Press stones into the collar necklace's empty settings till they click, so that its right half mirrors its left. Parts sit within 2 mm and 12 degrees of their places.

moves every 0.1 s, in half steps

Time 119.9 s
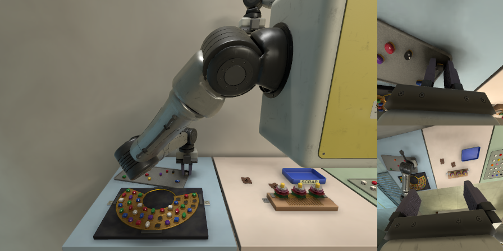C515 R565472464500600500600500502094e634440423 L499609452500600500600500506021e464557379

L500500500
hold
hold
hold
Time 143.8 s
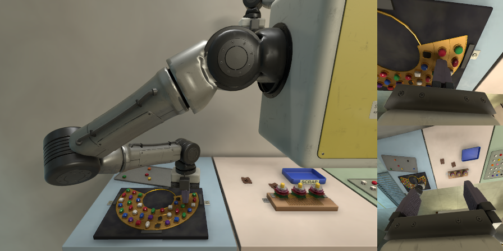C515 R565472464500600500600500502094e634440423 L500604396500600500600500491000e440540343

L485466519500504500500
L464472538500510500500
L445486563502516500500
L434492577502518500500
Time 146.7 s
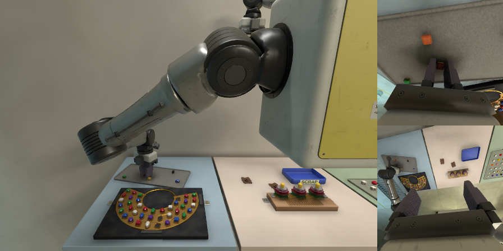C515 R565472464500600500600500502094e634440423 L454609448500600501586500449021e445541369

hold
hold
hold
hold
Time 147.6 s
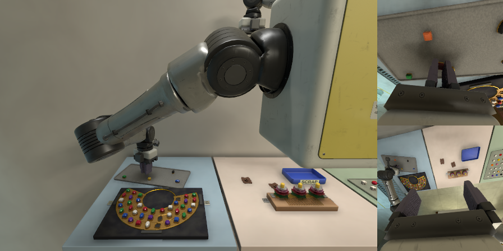C515 R565472464500600500600500502094e634440423 L454604447500600501586501448012e444539368

L512472457498522500500
L521480431498530500500
L526482413500534500500
L529486402500536500500
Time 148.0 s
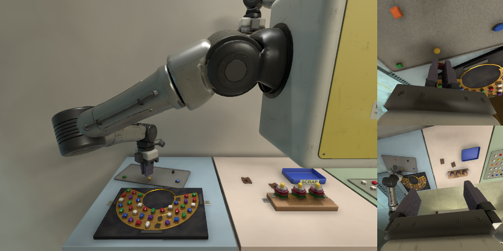C515 R565472464500600500600500503094e634440423 L459599432499600501572501430012e437531358

L531488400500538498500
L531492402498538498500
L529494402498538498500
L529496402500536500500
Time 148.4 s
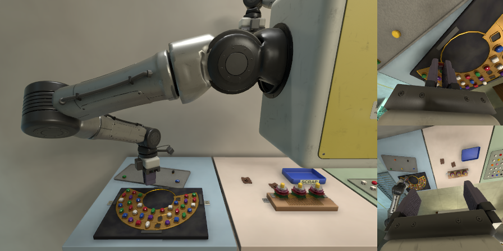C515 R565472464500600500600500502094e634440423 L465598411500600500550500413012e430516348

L529496402500536500500
L531500402498538498500
L529502402498538498500
L529502402500536500500
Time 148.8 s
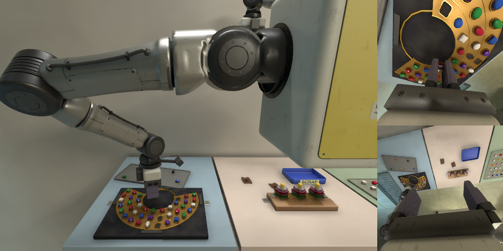C515 R565472464500600500600500502094e634440423 L472598390500600500524500403012e427502344

L529504404500536500500
L528508411500536500500
L524510423500536500500
L519514441500528500500
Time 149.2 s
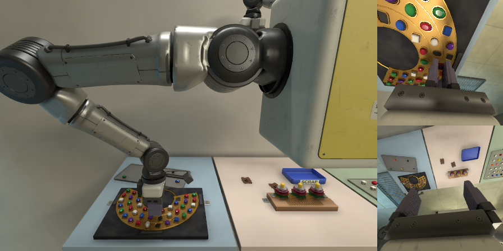C515 R565472464500600500600500502094e634440423 L478599372500600501498501400012e427496343

L512518461498520500500
L505520482
L502518494
L500512500500500500500
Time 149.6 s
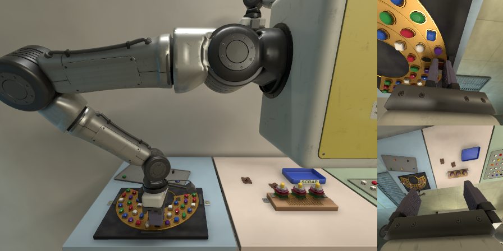C515 R565472464500600500600500502094e634440423 L479603368500600500492500400012e427499342

hold
hold
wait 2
L500504500
L500510500
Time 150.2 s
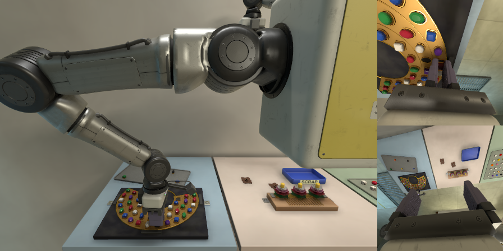C515 R565472464500600500600500503094e634440423 L479604368500600500491500400012e427500342

L500512500
L500510500500500500510
L500504500500500500504
hold
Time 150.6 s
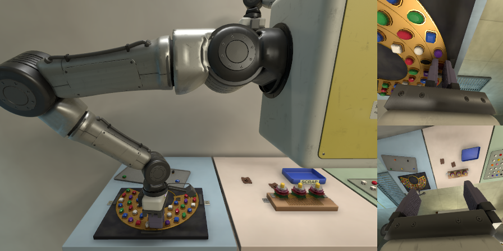C515 R565472464500600500600500503094e634440423 L479605368500600500491500400012e427502342

hold
hold
hold
L500498500
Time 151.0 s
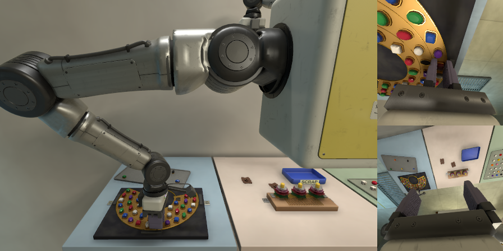C515 R565472464500600500600500503094e634440423 L479606368500600500492500400016e427502342

L500488500
L500480500
L500484500
hold
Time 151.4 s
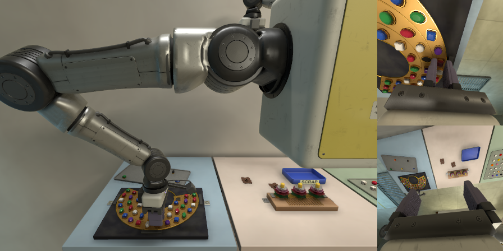C515 R565472464500600500600500502094e634440423 L479603368500600500491500400016e427499342

hold
L500500500500500500483
hold
hold
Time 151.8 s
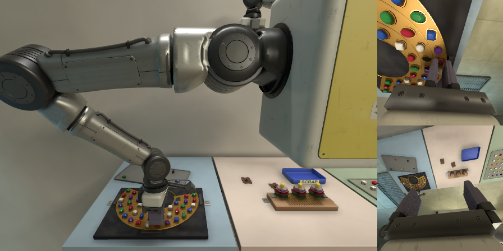C515 R565472464500600500600500502094e634440423 L479603368500600500491500400009e427499342

hold
hold
hold
L500502500
L500508500
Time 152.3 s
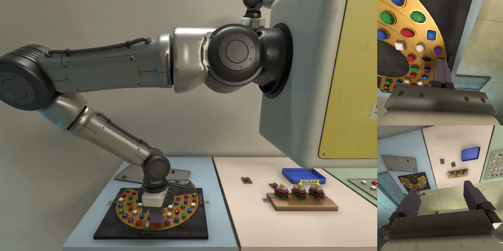C515 R565472464500600500600500502094e634440423 L479603368500600500491500400000e427499342

L500514500
L500518500
L500524500
L500530500
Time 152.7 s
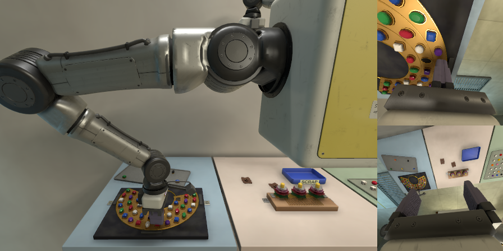C515 R564472464500600500600500503094e634440423 L479604368500600500491500400000e427501342

L500532500
hold
hold
L500502500
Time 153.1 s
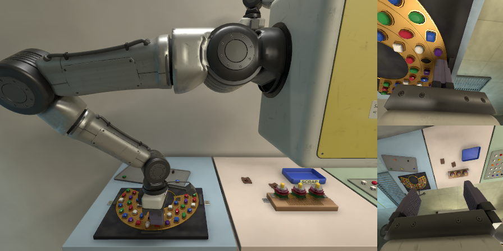C515 R564472464500600500600500502094e634440423 L479604368500600500491500400000e427501342

L498478504502500500521
L487468521502504500500
L470472542500508500500
L457486564500510500500
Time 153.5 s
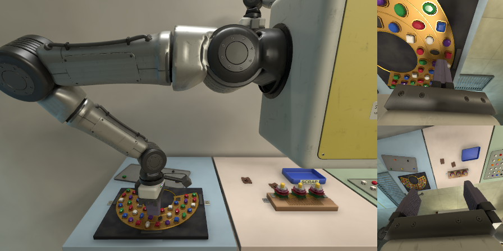C515 R565472464500600500600500503094e634440423 L475599374501600500488500401000e427495344

L450494583500510500500
L442496591500512500500
L439496593500512500500
L441498593500512500500
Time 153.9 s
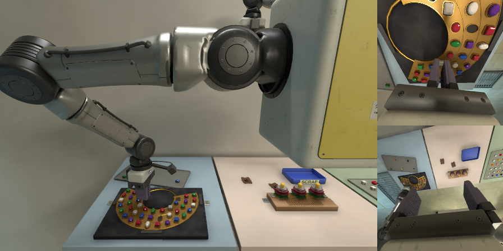C515 R565472464500600500600500503094e634440423 L462598394501600500479500402013e427496344

L441500593500512500500
L441502593502512500500
L441504593502512502500
L440506591500512502500
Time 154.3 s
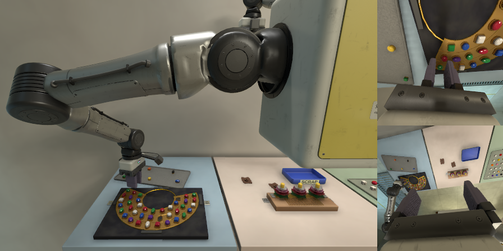C515 R565472464500600500600500502094e634440423 L449599413501600500471500404021e428508346

L442506591500514502500
L443506593500514502500
L440510591500512502500
L444510585500512502500
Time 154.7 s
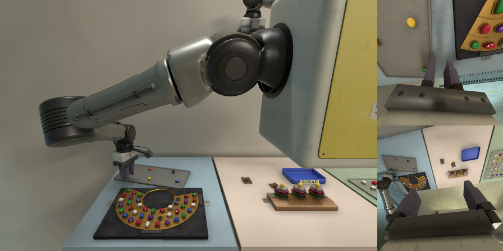C515 R565472464500600500600500502094e634440423 L437600433501600500462500407021e433524354

L452512576502512502500
L463512558502510502500
L476514537500506502500
L487518517
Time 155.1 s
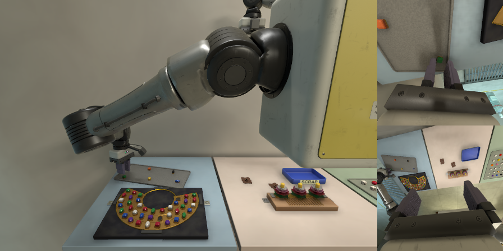C515 R565472464500600500600500502094e634440423 L430603443501600500457500410021e439532365

L494520504
L498514498
hold
L500500500
hold
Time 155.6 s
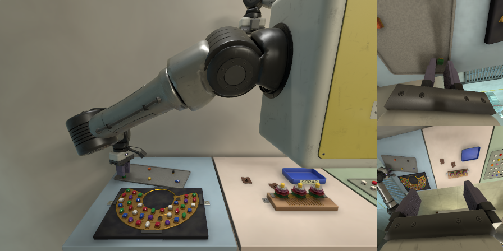C515 R565472464500600500600500503094e634440423 L430605444500600500457500410021e440534367

L500502500
L500510500
L500520500
L500518500
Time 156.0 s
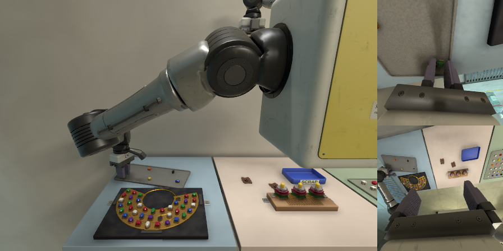C515 R565472464500600500600500502094e634440423 L429608444500600500457500410021e441535367

L500512500
hold
hold
L500500500500500500479
hold
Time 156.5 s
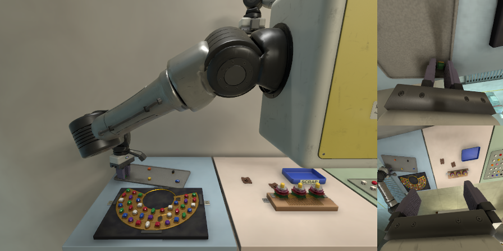C515 R565472464500600500600500502094e634440423 L429609444500600500457500410021e442535367

hold
hold
hold
hold
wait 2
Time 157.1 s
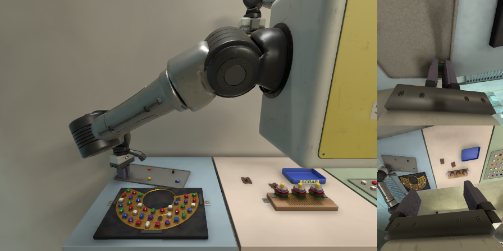C515 R565472464500600500600500502094e634440423 L429609444500600500457500410012e442535367

L500482500
L504464498
L517462487500496500500
L537470474500492500500
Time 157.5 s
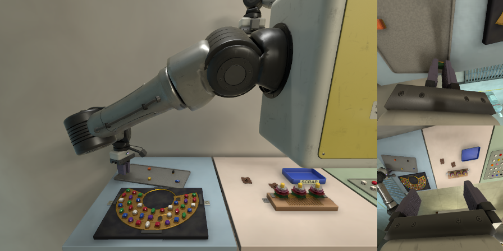C515 R565472464500600500600500502094e634440423 L431603443500600500458500409012e439532365

L562478457500490500500
L579482444500488500500
L587486440500486498500
L587488440500486498500
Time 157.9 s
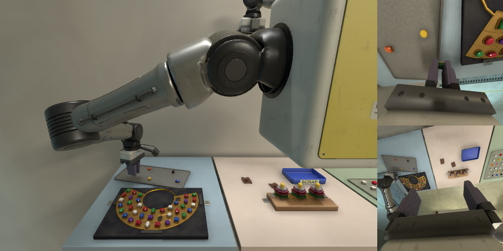C515 R565472464500600500600500503094e634440423 L446599432500600501466500406012e434526355

L587492440500486498500
L589494440500486498500
L589498440498486498500
L589500440498486500500
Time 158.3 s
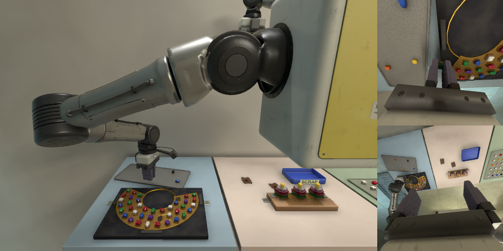C515 R565472464500600500600500502094e634440423 L465597419500600500476500403012e432523350

L587502440500488500500
L587504440500488498500
L581508442500486498500
L572510450500486500500
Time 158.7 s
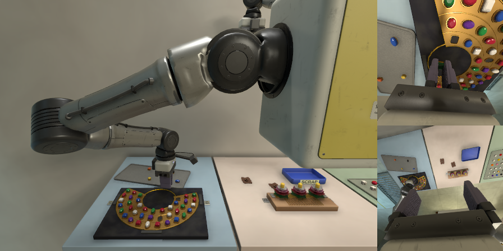C515 R565472464500600500600500502094e634440423 L484598407500600501486501401012e433526347

L552514463500490500500
L535516476498494500500
L515520489498496500500
L506520498
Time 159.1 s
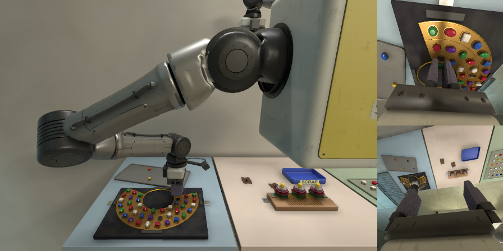C515 R565472464500600500600500502094e634440423 L492602401500600500491500400012e436532346

L500512500
hold
hold
hold
L500506500
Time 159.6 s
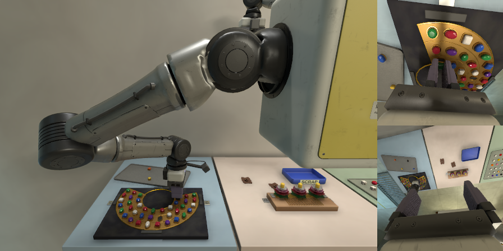C515 R565472464500600500600500503094e634440423 L492603401500600500491500400012e436533346

L500510500
L500510500
L500508500502500500510
L500506500502500500504
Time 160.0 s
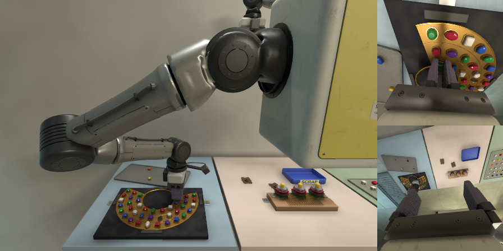C515 R565472464500600500600500502094e634440423 L492605401500600500491500400012e437534346

L500502500500500500500
hold
L500498500
L500490500
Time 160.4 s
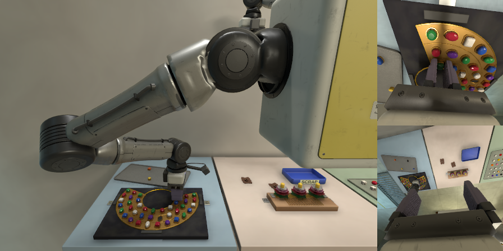C515 R565472464500600500600500502094e634440423 L492605401500600500491500400016e437534346

L500482500
L500486500
L500494500
hold
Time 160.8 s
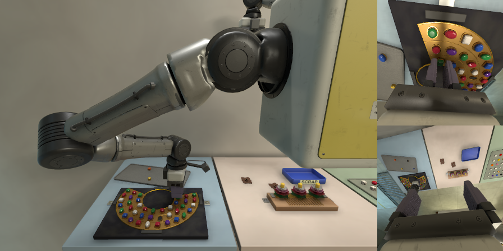C515 R565472464500600500600500502094e634440423 L492603401500600500491500400016e436532346

L500500500500500500483
hold
hold
hold
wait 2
